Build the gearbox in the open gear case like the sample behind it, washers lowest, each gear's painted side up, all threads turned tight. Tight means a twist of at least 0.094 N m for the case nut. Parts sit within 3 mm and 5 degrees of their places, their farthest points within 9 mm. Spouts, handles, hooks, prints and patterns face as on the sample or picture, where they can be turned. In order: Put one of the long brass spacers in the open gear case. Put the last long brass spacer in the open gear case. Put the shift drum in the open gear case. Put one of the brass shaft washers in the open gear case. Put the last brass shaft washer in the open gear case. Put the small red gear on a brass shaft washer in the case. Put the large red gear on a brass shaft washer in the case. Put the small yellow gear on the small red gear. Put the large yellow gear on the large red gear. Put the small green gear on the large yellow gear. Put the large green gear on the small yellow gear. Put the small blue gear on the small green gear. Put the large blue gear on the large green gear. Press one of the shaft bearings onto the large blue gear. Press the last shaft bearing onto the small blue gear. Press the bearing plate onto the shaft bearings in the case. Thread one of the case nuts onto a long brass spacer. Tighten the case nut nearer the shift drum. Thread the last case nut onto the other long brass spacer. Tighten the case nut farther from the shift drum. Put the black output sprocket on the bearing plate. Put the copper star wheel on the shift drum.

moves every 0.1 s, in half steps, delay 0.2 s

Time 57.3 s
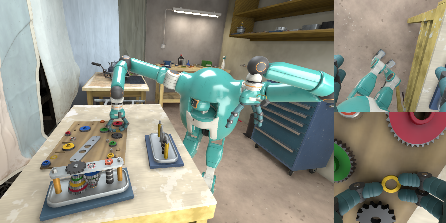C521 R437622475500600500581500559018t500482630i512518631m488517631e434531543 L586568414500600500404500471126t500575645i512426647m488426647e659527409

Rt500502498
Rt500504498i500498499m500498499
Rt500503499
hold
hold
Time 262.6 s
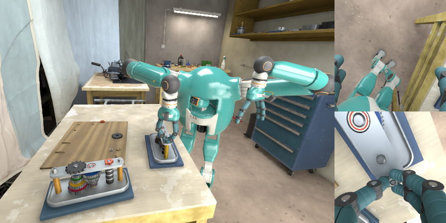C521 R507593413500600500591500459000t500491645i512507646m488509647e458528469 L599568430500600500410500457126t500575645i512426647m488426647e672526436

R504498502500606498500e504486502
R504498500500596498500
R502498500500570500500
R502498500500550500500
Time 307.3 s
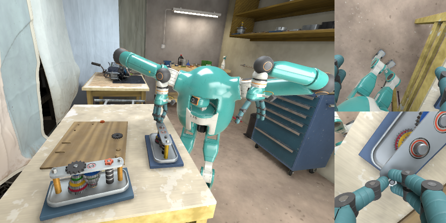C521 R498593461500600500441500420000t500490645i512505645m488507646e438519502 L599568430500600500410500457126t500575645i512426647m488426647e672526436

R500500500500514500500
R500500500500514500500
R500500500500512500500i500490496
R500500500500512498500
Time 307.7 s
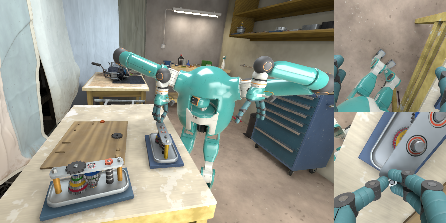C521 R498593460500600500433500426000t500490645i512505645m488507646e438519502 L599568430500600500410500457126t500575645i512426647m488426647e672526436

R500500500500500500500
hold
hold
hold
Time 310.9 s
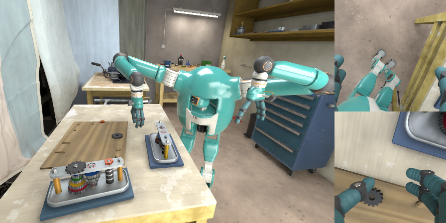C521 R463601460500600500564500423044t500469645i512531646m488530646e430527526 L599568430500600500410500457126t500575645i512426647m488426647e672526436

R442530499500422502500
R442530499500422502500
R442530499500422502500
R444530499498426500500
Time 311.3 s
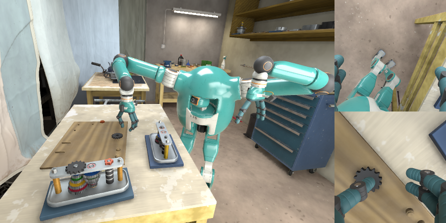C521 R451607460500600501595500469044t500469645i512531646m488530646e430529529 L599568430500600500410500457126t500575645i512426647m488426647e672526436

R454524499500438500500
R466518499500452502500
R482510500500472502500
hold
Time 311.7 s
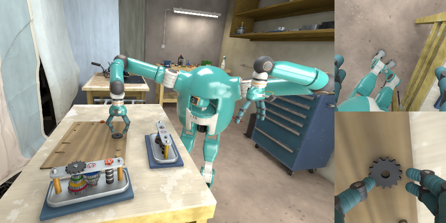C521 R441613460500600500599500514044t500469645i512531646m488530646e429530530 L599568430500600500410500457126t500575645i512426647m488426647e672526436

hold
hold
hold
R502510500e502494496
R502518500
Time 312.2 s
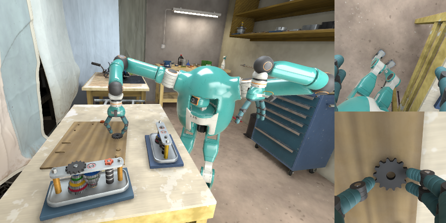C521 R440613460500600500598500518044t500469645i512531646m488530646e429530530 L599568430500600500410500457126t500575645i512426647m488426647e672526436

R502518498
R502516500
R500510500
R500504500
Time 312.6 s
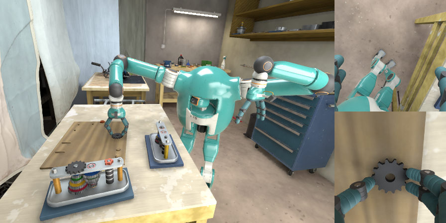C521 R440616460500600500598500518044t500469645i512531646m488530646e430530529 L599568430500600500410500457126t500575645i512426647m488426647e672526436

hold
Rt500499500
Rt500503500
Rt500504500
hold
Rt500504500
Rt500504500
Rt500504500
Rt500505500i500500501
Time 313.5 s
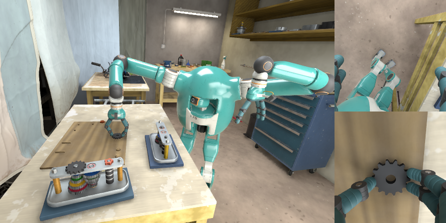C521 R440617460500600500598500518043t500472645i512532646m488531647e430530529 L599568430500600500410500457126t500575645i512426647m488426647e672526436

hold
Rt500505500
Rt500505500i500499500m500499500
Rt500505500
Rt500505500
Rt500505500
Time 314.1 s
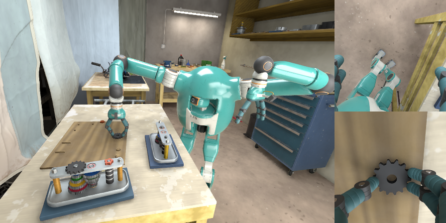C521 R440616460500600500598500518039t500476646i512533647m488532647e430530529 L599568430500600500410500457126t500575645i512426647m488426647e672526436

Rt500501500
Rt500506498i500494499m500494499
Rt500512496i500489498m500489498
Rt500516494i500486497m500486497
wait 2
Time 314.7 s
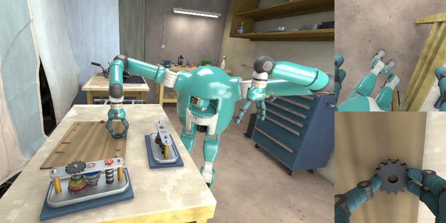C521 R440616460500600500598500518036t500478646i512532646m488532647e430530529 L599568430500600500410500457126t500575645i512426647m488426647e672526436

R502496502
R504482500
R512462496t500514495i500489498m500488498
R526448495t500511496i500491498m500493498
R548444491500498500500t500506499i500492499m500496500
R568446486500494500500t500506499i500493499m500494499
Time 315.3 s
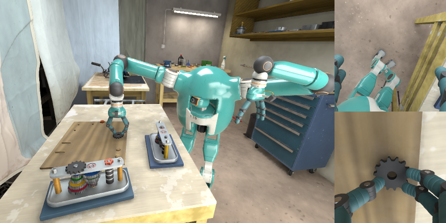C521 R442611460500600500598500518015t500490641i512524645m488521645e430529530 L599568430500600500410500457126t500575645i512426647m488426647e672526436

R564460483t500496504i500499502m500499502
R534484491t500496504i500500502m500500502
Rt500497504i500499502m500499502
Rt500502502i500496501m500497501
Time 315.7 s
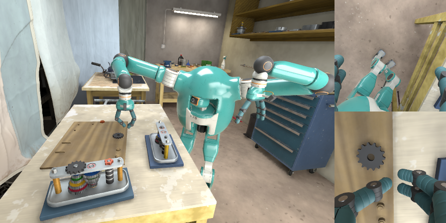C521 R454601457500600500598500521010t500491643i512520646m488518645e430527526 L599568430500600500410500457126t500575645i512426647m488426647e672526436

R500500500t500504500i500495500m500495500
Rt500505500i500495500m500495500
Ri500494500m500495500
R496502502t500490500i500501500m500502500
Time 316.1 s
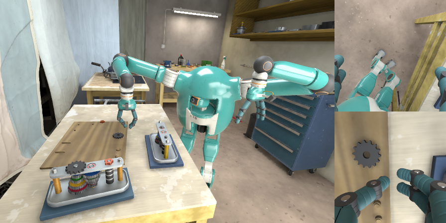C521 R455601457500600500598500521006t500492646i512516647m488515647e430527526 L599568430500600500410500457126t500575645i512426647m488426647e672526436

R482514506500504500500t500480500i500511500m500511500
R466528509500510500500t500477500i500517500m500518500
R454538515500514500500t500484500i500514500
R448542517500514500500
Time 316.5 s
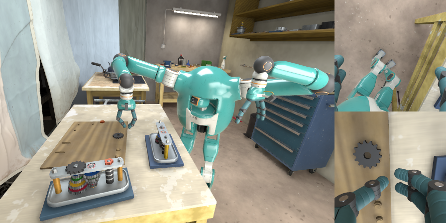C521 R452603458500600500598500519021t500481646i512519647m488519647e430528527 L599568430500600500410500457126t500575645i512426647m488426647e672526436

R456534513500512500500m500503500
R470524509500508500500
R484512506
hold
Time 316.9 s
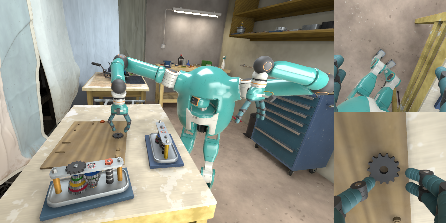C521 R443611461500600500600500509044t500469646i512530647m488530647e430529531 L599568430500600500410500457126t500575645i512426647m488426647e672526436

hold
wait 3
R502500498
hold
R500500498
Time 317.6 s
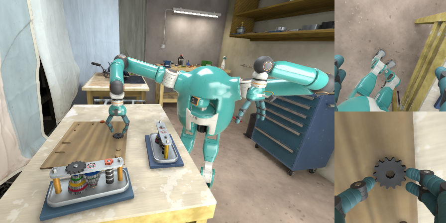C521 R441612461500600500600500509044t500469646i512530647m488530647e430529531 L599568430500600500410500457126t500575645i512426647m488426647e672526436

hold
hold
R500512502
R500524502
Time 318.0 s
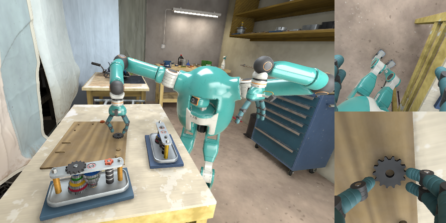C521 R441612461500600500600500509044t500469646i512530647m488530647e430529531 L599568430500600500410500457126t500575645i512426647m488426647e672526436

R500526502
R498520500
R498512500
Rt500499500
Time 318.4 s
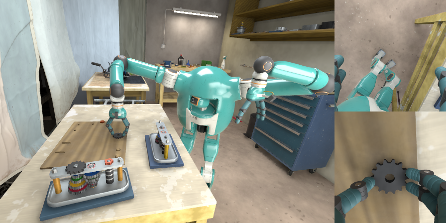C521 R441617461500600500600500509044t500469646i512530647m488530647e429530529 L599568430500600500410500457126t500575645i512426647m488426647e672526436

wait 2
Rt500505500
hold
Rt500505500
Rt500505500m500499500
Rt500506500
hold
Rt500506500
R502506502t500506500
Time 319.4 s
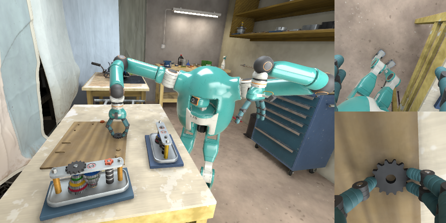C521 R441616461500600500600500509040t500473646i512531647m488531647e429530529 L599568430500600500410500457126t500575645i512426647m488426647e672526436

Rt500506500
Rt500502500
Rt500508497i500495499m500494499
Rt500514495i500490498m500490498
Rt500518493i500486497m500487497
hold
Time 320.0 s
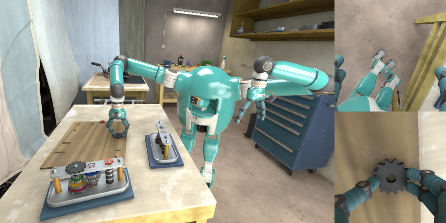C521 R441616461499600500600501509037t500476646i512530646m488529647e429530530 L599568430500600500410500457126t500575645i512426647m488426647e672526436

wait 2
R500504502
R500500502
R498496502
R498490500
R502482500
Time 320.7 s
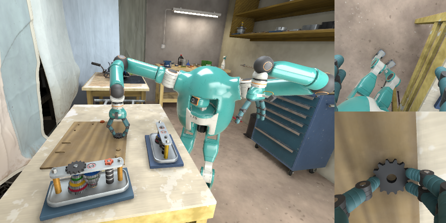C521 R441616461500600500600500509036t500476646i512530646m488530647e429530530 L599568430500600500410500457126t500575645i512426647m488426647e672526436

R506476498
R514470496
R528464493500498500500
R550456487500496500500
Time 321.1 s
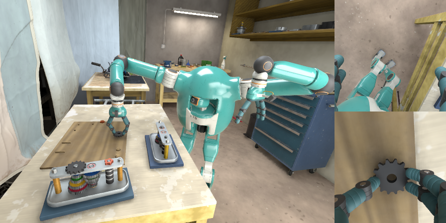C521 R442612461500600500600500509036t500476645i512530647m488530647e430529531 L599568430500600500410500457126t500575645i512426647m488426647e672526436

R568450484500494500500
R582452480500494500500
R589456478500494500500e507484452
R591458478500494500500
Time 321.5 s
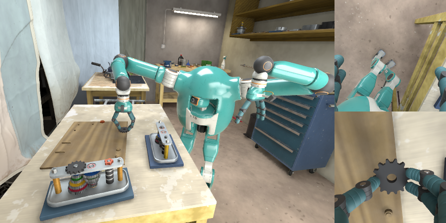C521 R454603458500600500599500512036t500476645i512530647m488530647e430528526 L599568430500600500410500457126t500575645i512426647m488426647e672526436

R591458478500492500500
R591460478500492498500
R591460478500494498500
R591460476500494500500e528476429
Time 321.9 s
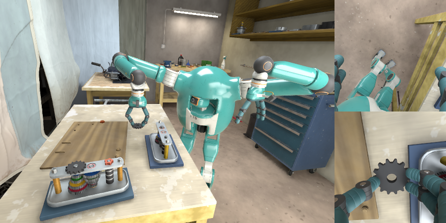C521 R473594453499600500599501517036t500476645i512530647m488530647e433524513 L599568430500600500410500457126t500575645i512426647m488426647e672526436

R589462478500492500500e534474429
R578470480e533478437
R566484484500496498500e529488447
R546500489500496498500e521494462
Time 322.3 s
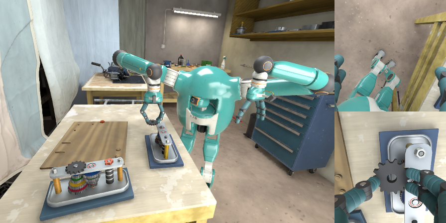C521 R492586448499600500598501522036t500476645i512530647m488530647e439520498 L599568430500600500410500457126t500575645i512426647m488426647e672526436

R526514495
R510512496
hold
hold
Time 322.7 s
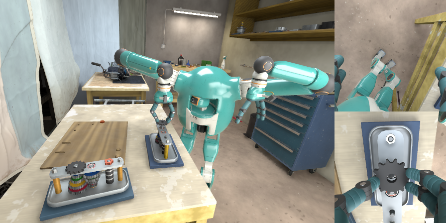C521 R501586446500600500597500524036t500476645i512530647m488530647e442519492 L599568430500600500410500457126t500575645i512426647m488426647e672526436

hold
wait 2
R498500500
R498502498502498500500
R498502498
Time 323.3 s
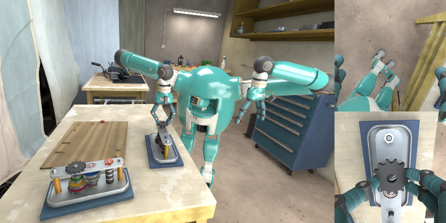C521 R501587446500600500597500524036t500476645i512530647m488530647e442519492 L599568430500600500410500457126t500575645i512426647m488426647e672526436

R498502498502500500500
R498502498
R498504498502500500500
R498506500
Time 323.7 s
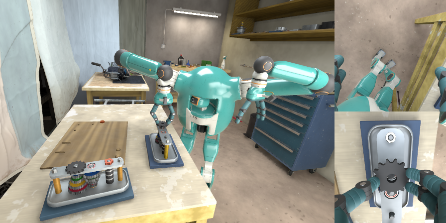C521 R500587445500600501597499524036t500476645i512530647m488530647e442520492 L599568430500600500410500457126t500575645i512426647m488426647e672526436

R500508500
R500508500
R500508500
R500510502
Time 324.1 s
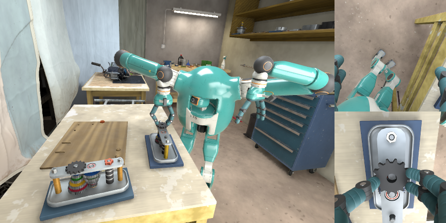C521 R500589445500600502597499524036t500476645i512530647m488530647e442521491 L599568430500600500410500457126t500575645i512426647m488426647e672526436

R500510500
R500510500
R500508500
hold
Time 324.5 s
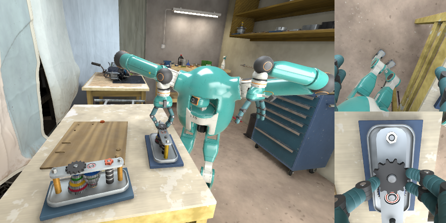C521 R500591445500600502597499524036t500476645i512530647m488530647e442522491 L599568430500600500410500457126t500575645i512426647m488426647e672526436

hold
R500500500
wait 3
Rt500516494i500488497
Rt500508497i500492498m500492498
Rt500498499i500498499m500498499
Rt500492500i500501500m500501500
Rt500492500
Rt500492500
